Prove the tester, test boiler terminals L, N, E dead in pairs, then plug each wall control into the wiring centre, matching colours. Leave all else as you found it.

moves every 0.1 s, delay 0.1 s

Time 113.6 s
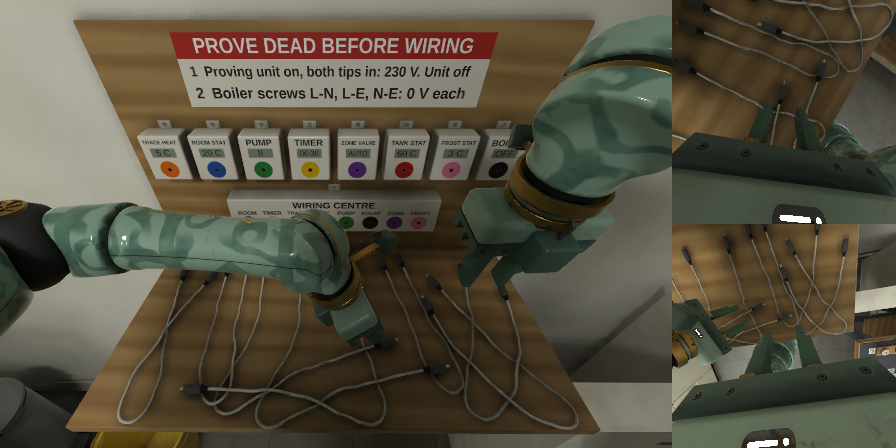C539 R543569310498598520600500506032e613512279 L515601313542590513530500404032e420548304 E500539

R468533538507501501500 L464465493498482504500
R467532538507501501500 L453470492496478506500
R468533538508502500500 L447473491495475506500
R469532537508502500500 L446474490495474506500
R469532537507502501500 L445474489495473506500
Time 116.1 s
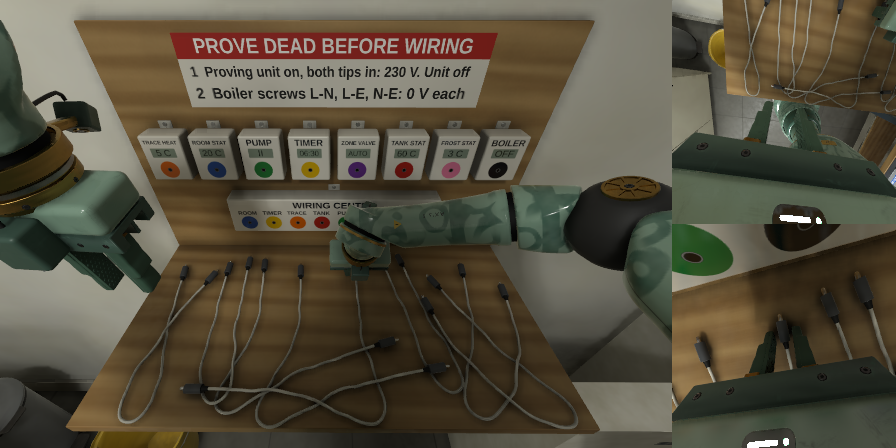C539 R511621359500591542600500500013e572544307 L446560299501599514600500491032e378509265 E500539

hold
hold
hold
R499492492
R498482485
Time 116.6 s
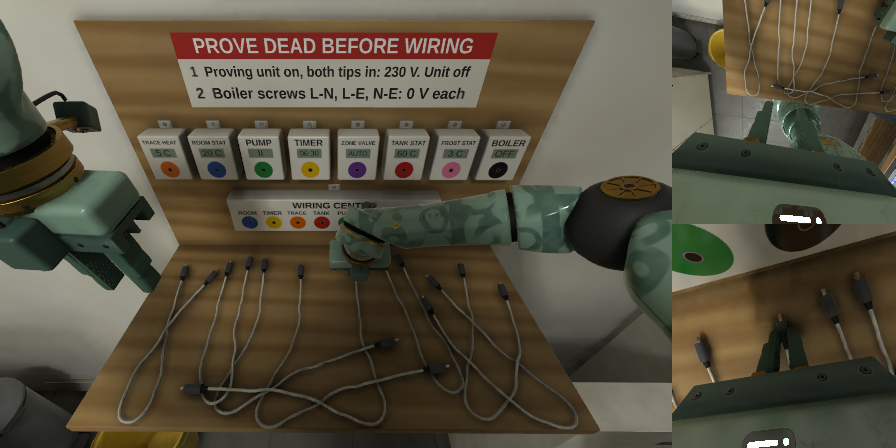C539 R511620358500590543600500500012e572544306 L446560299501599514600500491032e378509265 E500539

R493471482
R485466481
R476464484499501500500
R468464490
R466471500
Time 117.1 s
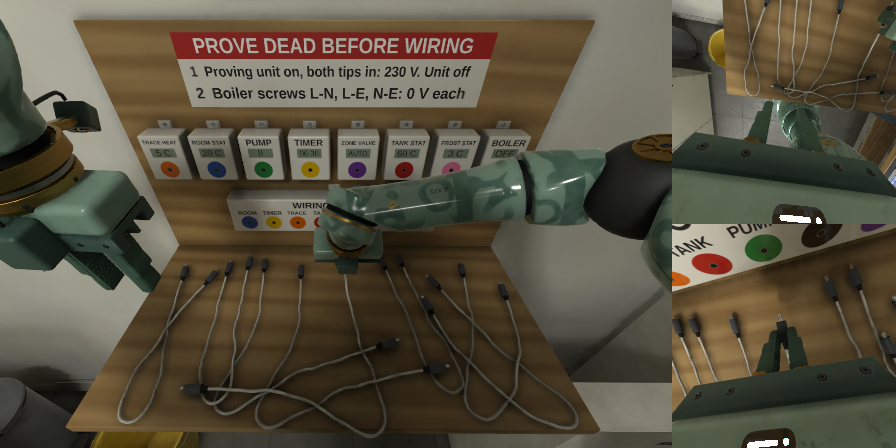C539 R503604350499591542600501500012e571534306 L446560299501599514600500491032e378509265 E500539

R469480511
R481489521
R494496526
R500499517
hold
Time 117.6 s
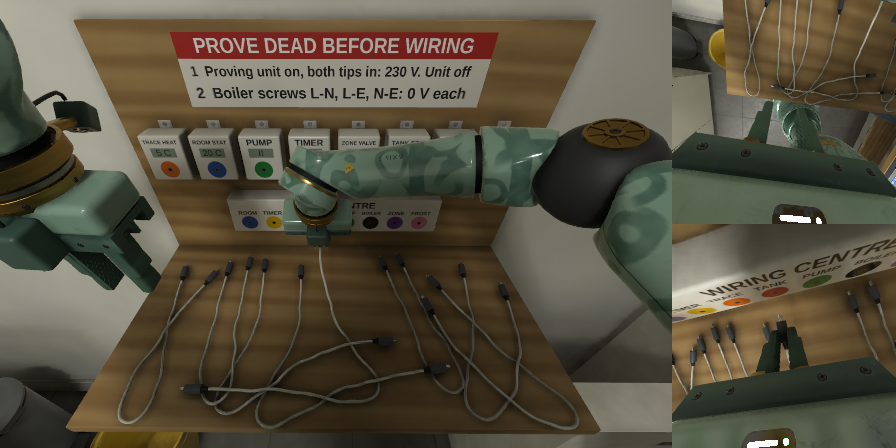C539 R493597358500591542600500499012e557530306 L446560299501599514600500491032e378509265 E500539

R500499500501501500500
hold
hold
hold
R501498505500499500500
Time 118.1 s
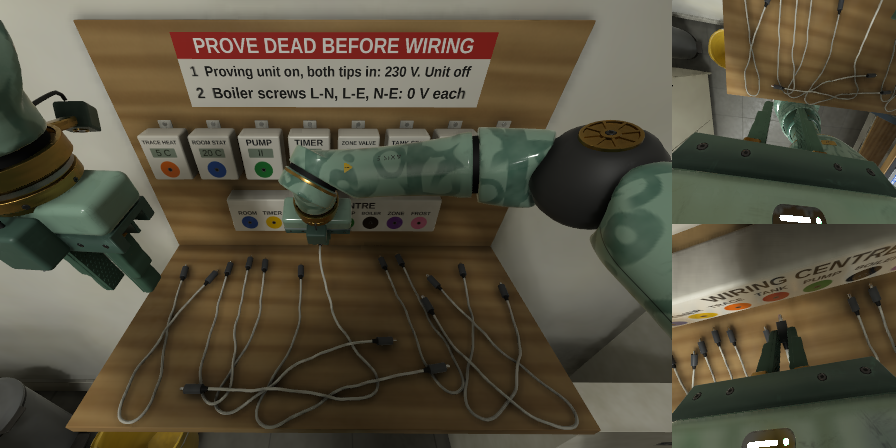C539 R493597359500591542600501499012e557531306 L446560299501599514600500491032e378509265 E500539

R501497510
R501498512
R501498511499500500500
R501498511
R501499512
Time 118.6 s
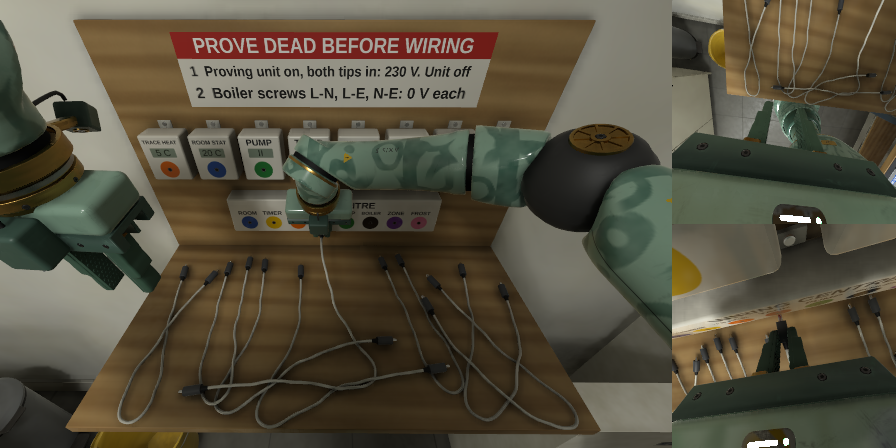C539 R493596364500591541600501500012e555532306 L446560299501599514600500491032e378509265 E500539

R501500513
R501500515
R501500515
hold
hold
